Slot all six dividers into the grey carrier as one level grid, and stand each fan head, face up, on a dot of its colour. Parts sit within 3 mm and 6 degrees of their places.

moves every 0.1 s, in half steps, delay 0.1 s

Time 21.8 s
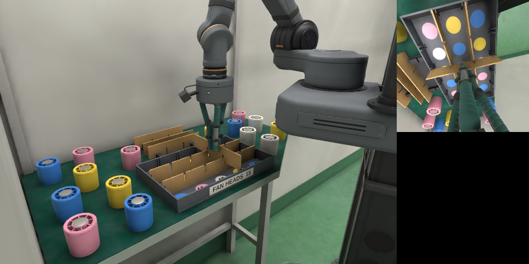C521 R509584428500600500592500461007e529455437

R500530500
R499524498
R500512500
hold
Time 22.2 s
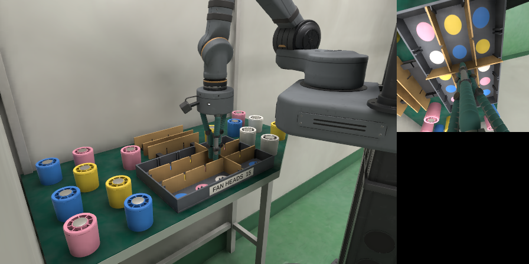C521 R509590428500600500592500461007e525460435

hold
R498502501500500500515
hold
hold
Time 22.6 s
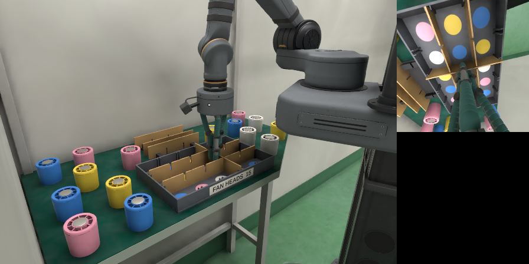C521 R509590428500600499592500461008e525460435

hold
hold
hold
R500490500
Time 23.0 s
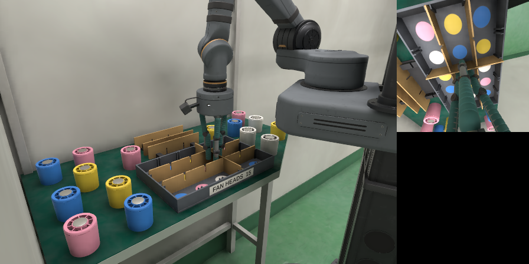C521 R509591428500600499592500461022e524461435

R500470500
R500454500
R498446501
R486452513502508499506
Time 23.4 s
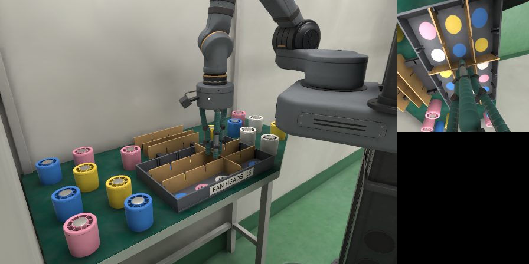C521 R509585428499600499592500461022e528456437

R466468530502516499500
R446482548499524498500
R436490560499532498500
R431496564500538500500
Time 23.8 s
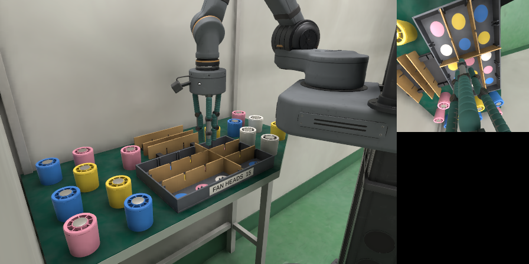C521 R503577434500600500587500452028e530452443

R429500564503538501500
R431504564503536501500
R432506561503534501500
R441510551503528501500
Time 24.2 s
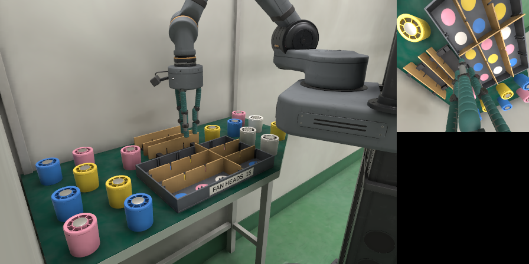C521 R488577448501600499571499430028e522456451

R458514537503518501500
R476512523501508502500
hold
hold
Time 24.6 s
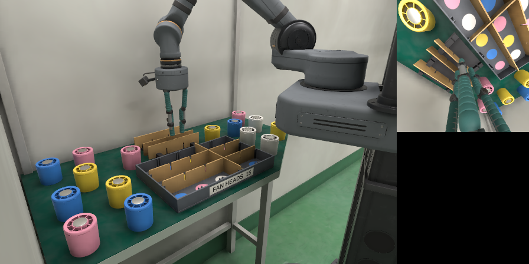C521 R479579457501600500560499420028e516461456

hold
hold
R498512501
R498524501
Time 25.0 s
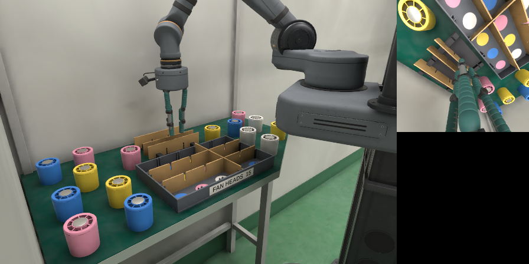C521 R479579457500600500560500420028e516461456

R498536501
R498540501
R500536500
R500526500501498502472
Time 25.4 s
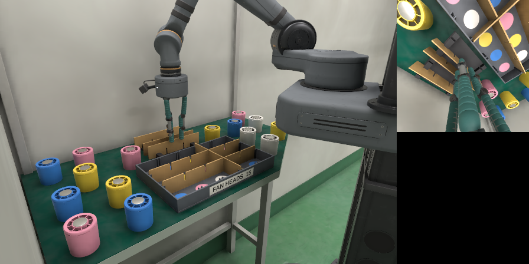C521 R478586457500600500560500420028e512465456

R500514500
R500506500500500500500
R500502500
hold
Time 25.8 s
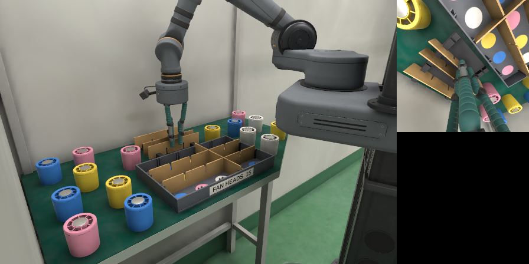C521 R478590457500600500561500420017e511467456

hold
R500496500
R500480500
R500464500
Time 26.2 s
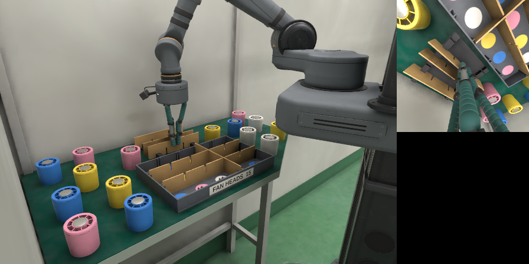C521 R478590457500600500560500420008e511467456

R501452497500496500500
R502450493500490500500
R506458487500480500500
R510470480500472500500
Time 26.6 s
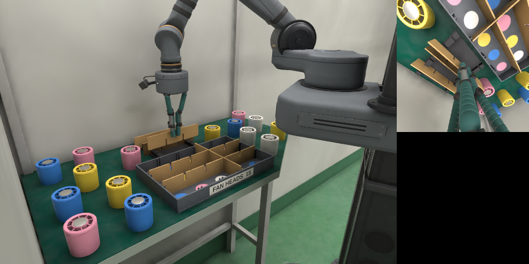C521 R478581456499600500563500422007e516461455

R513480477500466500500
R513484475499464498500
R514488472499464498500
R513492470500464500500
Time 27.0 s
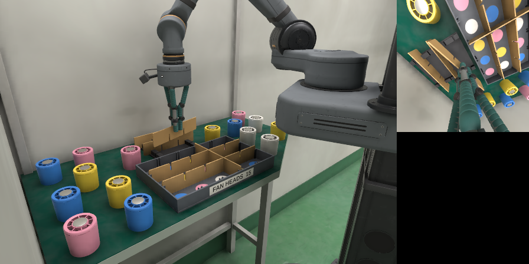C521 R481575452499600500580501439007e519457453

R515494470500462500500
R515494470500462500500
R513496470500464500500
R515498470500464500500
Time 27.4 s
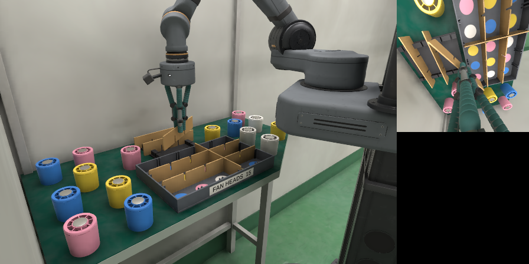C521 R484574445499600500593501464007e522455449

R515498470500464500500
R516498471499464498500e511502488
R516500471499464498500
R516500471498464501500
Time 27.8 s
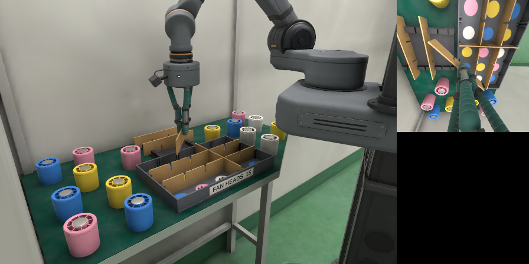C521 R487573439499600501600501490007e524454445

R515500470498464501500
R514500468500464500500
R517502469500464500500
R517502469500464500500
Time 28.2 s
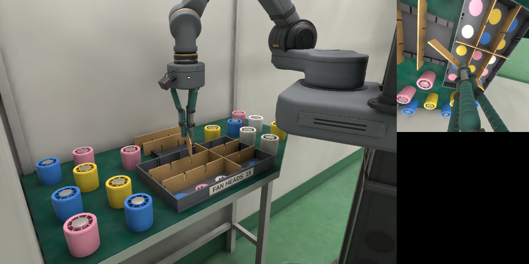C521 R490573432499600500598501517007e526453442

R515502470498464501500
R515502470499464498500
R515502470499464498500
R515506470500468500500
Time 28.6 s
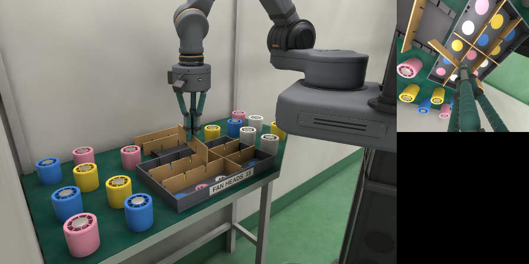C521 R494574426499600500590501543007e527453438

R514510472498476501500
R513512477500484500500
R506508487
R503504495
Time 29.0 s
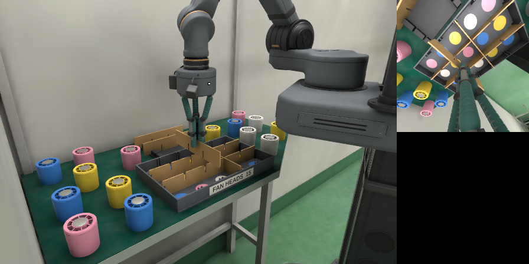C521 R497576420499600500580501560007e527453434

hold
hold
R500514500
R500528500
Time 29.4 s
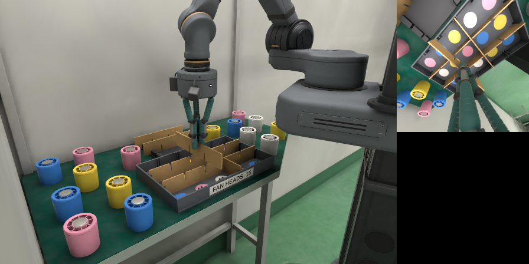C521 R497576419499600500580501560007e526453433

R500538500
R500538500
R500538500
R500538500
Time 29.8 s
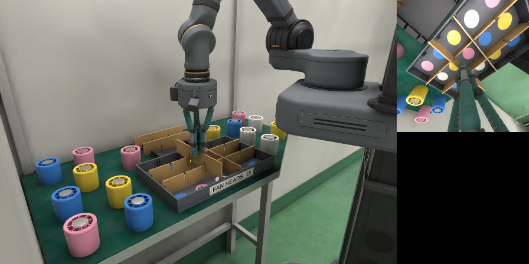C521 R497584419499600500580501560007e522458431

R500532500
R500522500
R500510500
hold
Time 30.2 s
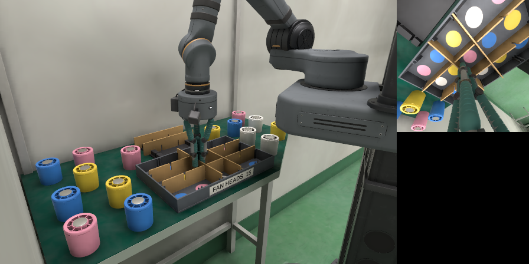C521 R497590419499600500580501560007e518462429

R500502500
hold
R500502500500500500515
hold
hold
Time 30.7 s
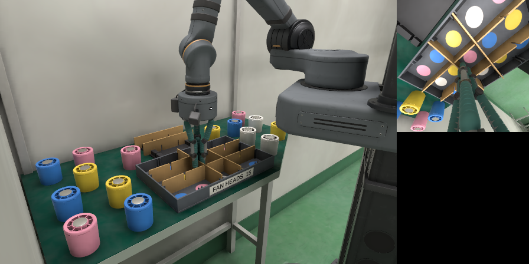C521 R497590419499600500580501560007e518463429

hold
hold
hold
R500496500
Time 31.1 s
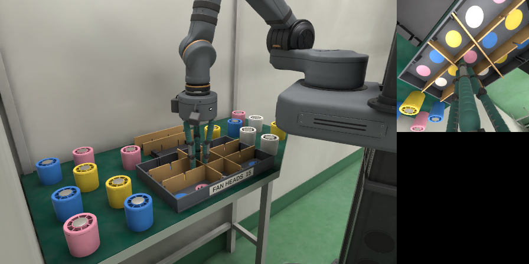C521 R497591419499600500580501560022e518463429

R500480500
R500462500
R499450503
R496448508500500500506
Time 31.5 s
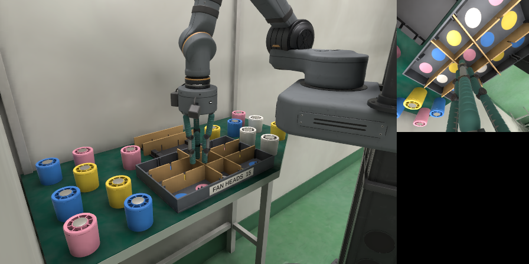C521 R497585419499600500580501560022e520460430

R483460531
R469476557499498498500
R461488572499490498500
R459494573502480499500
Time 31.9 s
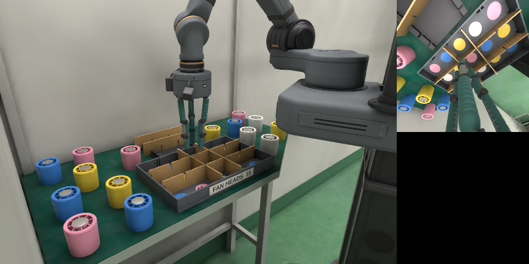C521 R493577427499600499579501561028e524455437

R460498575502472499500
R457498578500466500500
R456500582500462500500
R455502580500462500500
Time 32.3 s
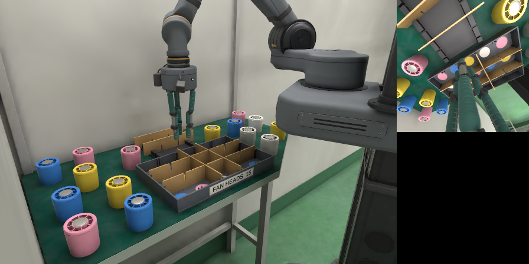C521 R484577444500600499564501577028e520456447

R456504576503462501500
R460508570503466501500
R470512555503476501500
R479512539501488502500
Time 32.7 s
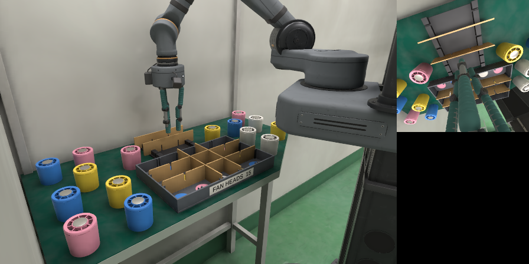C521 R475578460500600500543500591028e515460456

R489508518
hold
R500500500
hold
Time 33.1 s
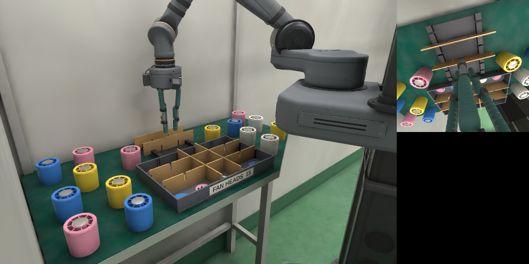C521 R473579464500600500539500592028e513463459

hold
R500510500
R502522499
R502534499
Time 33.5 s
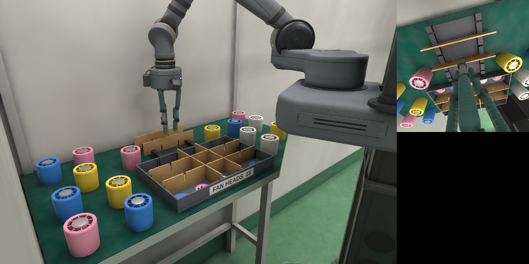C521 R473581464500600500540500592028e513463459

R502540499500498500500
R500536500
R500526500500500500472
R500514500
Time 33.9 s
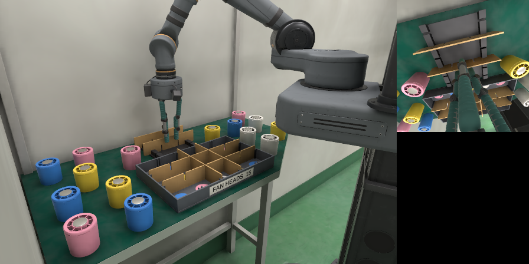C521 R473588464500600500539500592028e509468460

R500506500
hold
hold
hold
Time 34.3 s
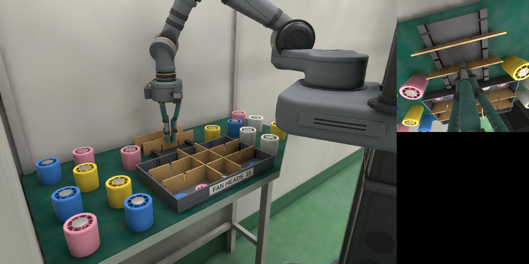C521 R473590464500600500539500592009e508469460

R500498500
R500482500
R500462500
R501448496500496500500
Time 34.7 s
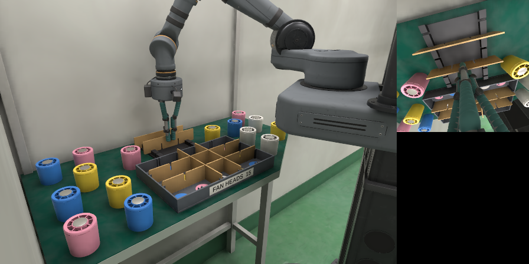C521 R473587464500600500539500592007e509468460

R502444487500490500500
R504456475499480498500
R506470466501470497500
R506482462502466499500
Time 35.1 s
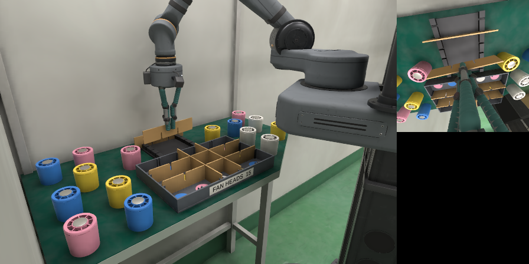C521 R474577460500600500529500596007e514461458

R507486459500464500500
R509490459498462501500
R509494459497464499500e511496482
R507496458499464498500
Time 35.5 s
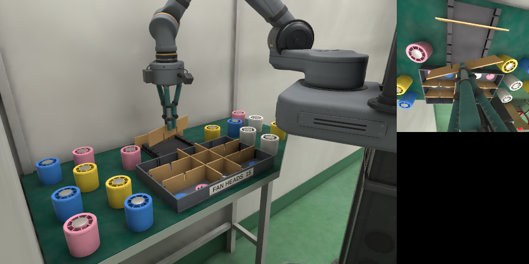C521 R476574451499600500502500600007e516458453

R507496458500464500500
R509496457500462500500
R509498457500462500500
R507500458498464501500
